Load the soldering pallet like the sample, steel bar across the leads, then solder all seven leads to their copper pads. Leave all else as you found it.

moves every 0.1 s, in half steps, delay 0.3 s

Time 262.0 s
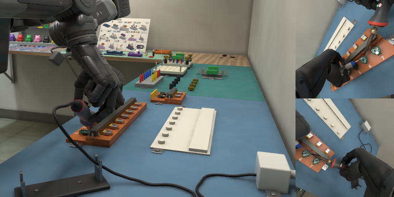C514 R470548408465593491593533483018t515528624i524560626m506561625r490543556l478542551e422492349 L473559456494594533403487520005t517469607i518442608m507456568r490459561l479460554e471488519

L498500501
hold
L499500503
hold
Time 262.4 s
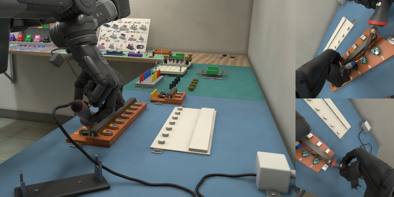C514 R470548408465593491593533483018t515528624i524560626m506561625r490543556l478542551e422492349 L473560456494594533403487520005t517469607i518442608m507456568r490459561l479460554e471489519

hold
hold
hold
hold
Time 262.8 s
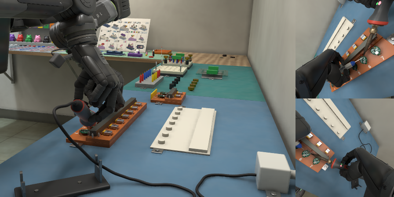C514 R470548408465593491593533483018t515528624i524560626m506561625r490543556l478542551e422492349 L473560456494594533403487520005t517469607i518442608m507456568r490459561l479460554e471489519

R498496501 L498494501
R498492501 L498490501
R500488500 L498488501
R497484495 L496488497
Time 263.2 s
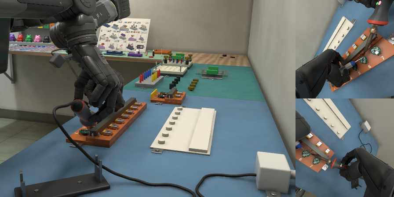C514 R470548408465593491593533483018t515528624i524560626m506561625r490543556l478542551e422492349 L473560456494594533403487520005t517469607i518442608m507456568r490459561l479460554e471489519

R493482479 L493488479e499490478
R487482464 L488488458e499492457
R484490451t501525491 L484496447e498500444
R485500453 L483506450e498506448
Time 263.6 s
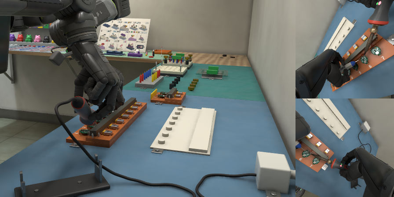C514 R470547408465593491593533483018t515528624i524560626m506561625r490543556l478542551e422491349 L473559456494594533403487520005t517469607i518442608m507456568r490459561l479460554e471488519

R491502471 L489506467e499508466
R495500491
hold
hold
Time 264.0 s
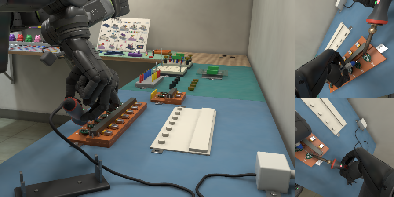C514 R468545399465593491593533483018t513528624i524560626m506562625r490543556l478542551e415491343 L471558446494594533403487520005t517469607i518442608m507456568r490459561l479460554e471488509

R499496503499500498500
hold
hold
hold
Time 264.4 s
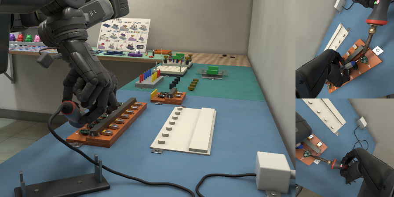C514 R467546398465593491593533483018t513528624i524560626m506562625r490543556l478542551e414492343 L470559445494594533403487520005t517469607i518442608m507456568r490459561l479460554e471488508

R503510498 L499500503
R507522496t504525491m500489495 L499502503
R506522494 L501502502
R503510496
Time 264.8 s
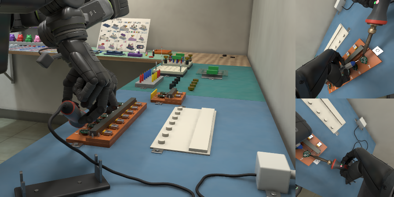C514 R467546398466593491593533483018t513528624i524560626m506562625r490543556l478542551e414492342 L470559445494594533403487520005t517469607i518442608m507456568r490459561l479460554e471488508

R499504498 L499498503
R498502501
R498502501
hold
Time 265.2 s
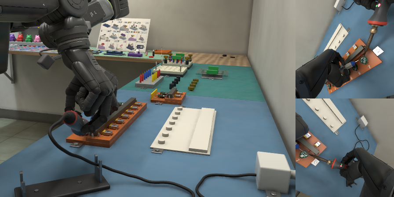C514 R469550397465593491593533483018t514528624i524560626m506562625r490543556l478542551e414494342 L471559445494594533403487520005t517469607i518442608m507456568r490459561l479460554e471489508

hold
hold
hold
hold
hold
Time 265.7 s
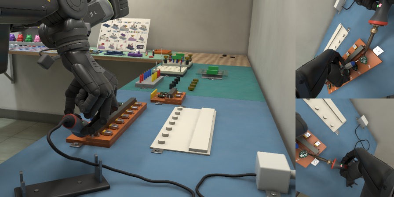C514 R469550396465593491593533483018t514528624i524560626m506562625r490543556l478542551e414494342 L471559445494594533403487520005t517469607i518442608m507456568r490459561l479460554e471489508

hold
hold
hold
hold
hold
hold
hold
hold
hold
hold
hold
Rt505525491m499488494
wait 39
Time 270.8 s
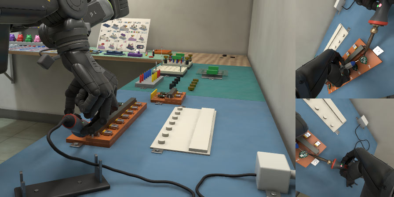C514 R469550396465593491593533483018t514528624i524560626m506562625r490543556l478542551e414494342 L471559445494594533403487520005t517469607i518442608m507456568r490459561l479460554e471489508

hold
hold
hold
hold
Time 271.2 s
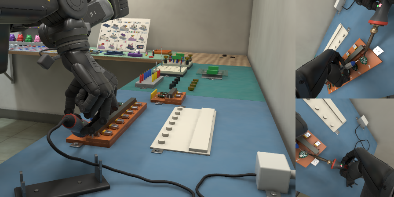C514 R469550396465593491593533483018t514528624i524560626m505562625r490543556l478542551e414494342 L471559445494594533403487520005t517469607i518442608m507456568r490459561l479460554e471489508

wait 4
L499500503
L499502503
hold
L499500503
L499500503
L497500504
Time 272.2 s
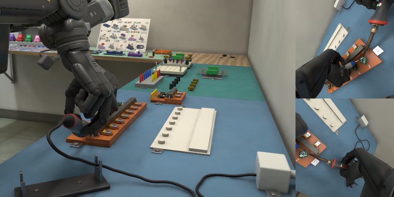C514 R469550396465593491593533483018t514528624i524560626m505562625r490543556l478542551e414494342 L471560445494594533403487520005t517469607i518442608m507456568r490459561l479460554e471489508

L497500504
hold
hold
hold
hold
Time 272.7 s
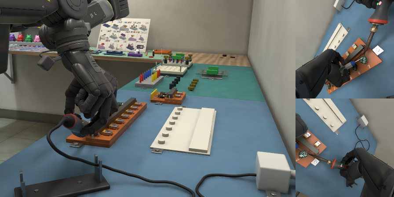C514 R469550396465593491593533483018t514528624i524560626m505562625r490543556l478542551e414494342 L471560445494594533403487520005t517469607i518442608m507456568r490459561l479460554e471489508

hold
hold
hold
hold
hold
Rt506525491m500487493
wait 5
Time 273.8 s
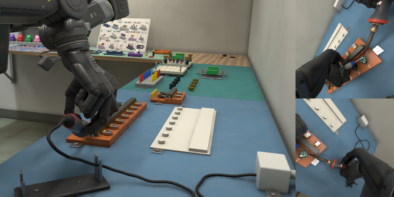C514 R469550396465593491593533483018t514528624i524560626m506561625r490543556l478542551e414494342 L471560445494594533403487520005t517469607i518442608m507456568r490459561l479460554e471489508

hold
hold
hold
hold
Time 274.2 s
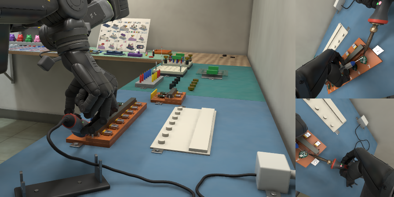C514 R469550396465593491593533483018t514528624i524560626m506561625r490543556l478542551e414494342 L471560445494594533403487520005t517469607i518442608m507456568r490459561l479460554e471489508

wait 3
L498500501
hold
hold
L499498503
hold
hold
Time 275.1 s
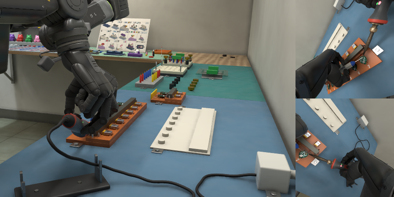C514 R469550396465593491593533483018t515528624i524560626m506561625r490543556l478542551e414494342 L471560445494594533403487520005t517469607i518442608m507456568r490459561l479460554e471489508

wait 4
L499494503
L499490503
hold
L498494501
hold
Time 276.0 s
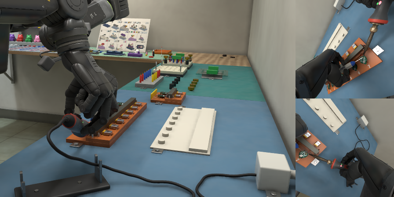C514 R469550396465593491593533483018t515528624i524560626m506561625r490543556l478542551e414494342 L471560445494594533403487520005t517469607i518442608m507456568r490459561l479460554e471489508

hold
hold
L499498503
hold
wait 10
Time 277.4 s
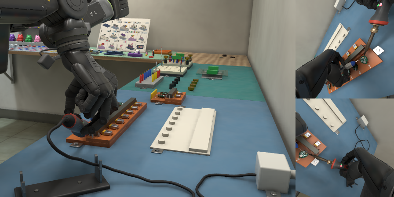C514 R469550396465593491593533483018t515528624i524560626m506561625r490543556l478542551e414494342 L471559445494594533403487520005t517469607i518442608m507456568r490459561l479460554e471489508

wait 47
L498498501
L498500501
hold
L498502501
hold
L497500504
L497500504
hold
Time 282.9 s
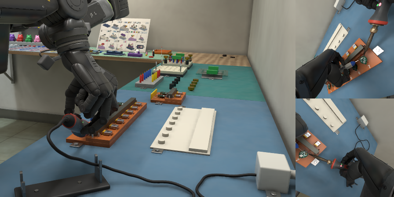C514 R469550396465593491593533483018t515528624i524560626m506561625r490543556l478542551e414494342 L471560445494594533403487520005t517469607i518442608m507456568r490459561l479460554e471489508

L499500503
hold
hold
hold
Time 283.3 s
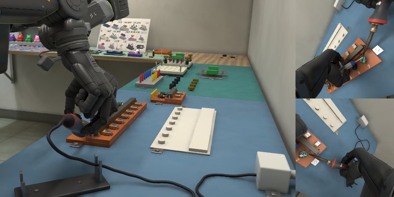C514 R469550396465593491593533483018t515528624i524560626m506561625r490543556l478542551e414494342 L470560445494594533403487520005t517469607i518442608m507456568r490459561l479460554e471489508

hold
R499494503 L499492503
R499492503 L499488503
R498486501 L498488501
R498484501 L498492501
R497484504 L498494501500502500500
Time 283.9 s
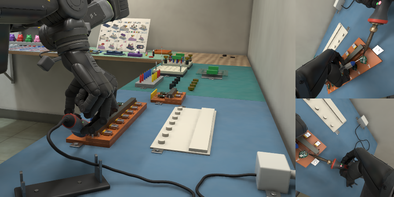C514 R469550396465593491593533483018t515528624i524560626m506561625r490543556l478542551e414494342 L471560445494594533403487520005t517469607i518442608m507456568r490459561l479460554e471489508

R498488508 L498498501
R498492508
hold
L498498501
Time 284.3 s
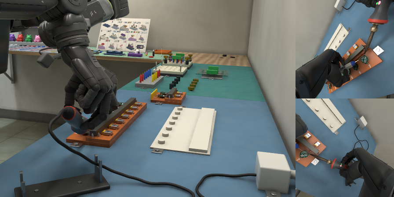C514 R468548396465593491593533483018t515528624i524560626m506561625r490543556l478542551e414493342 L470558445494594533403487520005t517469607i518442608m507456568r490459561l479460554e471489508

hold
hold
Rt503525491
hold
hold
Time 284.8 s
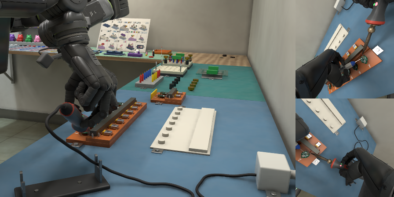C514 R468547397465593491593533483018t516528624i524560626m506561625r490543556l478542551e414493342 L470559445494594533403487521005t517469607i518442608m507456568r490459561l479460554e471489508

R491498505e497492499
R485500506 L501500502
R486500503
R494504501t502525492
R499504498
R500504500
R498500501
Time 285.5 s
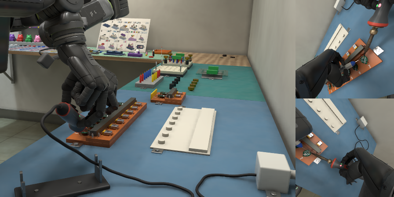C514 R466548398466593491593533483018t516528624i524560626m506561624r490543556l478542551e413492342 L471559445494594533403487521005t517469607i518442608m507456568r490459561l479460554e471489508

hold
hold
hold
hold
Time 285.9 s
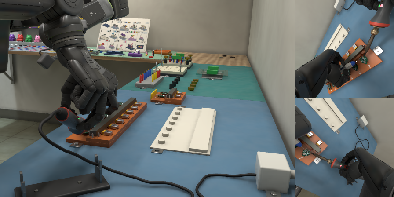C514 R466549397465593491593533483018t515527624i524560626m506561625r490543556l478542551e413493342 L471559445494594533403487521005t517469607i518442608m507456568r490459561l479460554e471489508

L498500501
L499502503
L499504503
L499502503
hold
Rt502525492i498488496m499488495 L499500503
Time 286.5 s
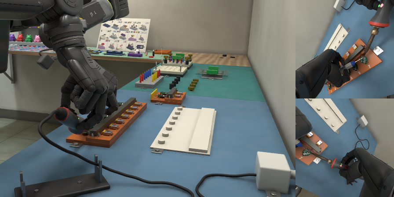C514 R466549397465593491593533483018t515527624i524560626m506561625r490543556l478542551e413493342 L471559445494594533403487521005t517469607i518442608m507456568r490459561l479460554e471489508

hold
L497500504
hold
hold
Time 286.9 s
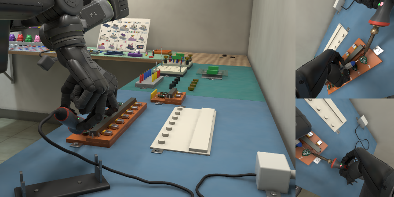C514 R466549397465593491593533483018t515528624i524560626m506561625r490543556l478542551e413493342 L471560445494594533403487521005t517469607i518442608m507456568r490459561l479460554e471489508

hold
hold
hold
R498496501 L498494501
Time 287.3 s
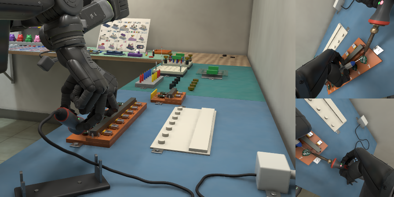C514 R466549397465593491593533483018t515528624i524560626m506561625r490543556l478542551e413493342 L471560445494594533403487521005t517469607i518442608m507456568r490459561l479460554e471490508

R498492501t501525491 L498490501
R498486501 L498488501
R498480497 L500488504
R496466481503506496500 L504476523497498499500
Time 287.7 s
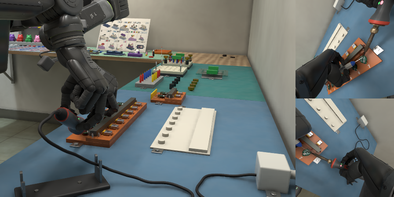C514 R466549397465593491593533483018t515528624i524560626m506561625r490543556l478542551e413493342 L471560445494594533403486521005t517469607i518442608m507456568r490459561l479460554e471489508

R495454466508516493500 L508462546496494500500
R493458456514530488500 L511456572493490499500e497470584
R494470448517540481500 L514462591488486500500
R497484449519546476500 L517470608485482497500
